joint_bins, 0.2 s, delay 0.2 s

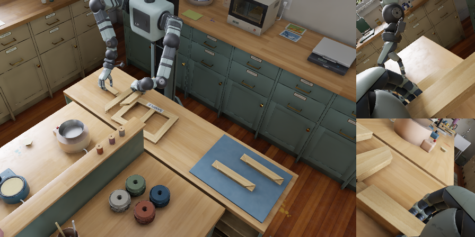R joints 114 -10 42 97 32 27 22, 522 83 15, 8 32 -95, 100 -2 7, 28, tips 13 18 104, 17 59 105, 3 59 105, -10 59 102. L joints 114 35 -1 62 -66 -72 -52, 469 304 91, -30 -9 -95, -3 100 -8, 33, tips 13 -14 104, 17 -60 105, 3 -60 105, -11 -59 102. Torso joints 733. Base. Camera 1421 1247 1303, -56 -39 -73, -62 78 6

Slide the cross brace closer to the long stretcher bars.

128 128 127 126 125 126 123 41 128 129 128 128 127 128 128 127 127 128 128 128 128 128 128 128 128 128 128 60 128 128 128 128 128 128 128 128 128 128 128 128 128 128 128 128
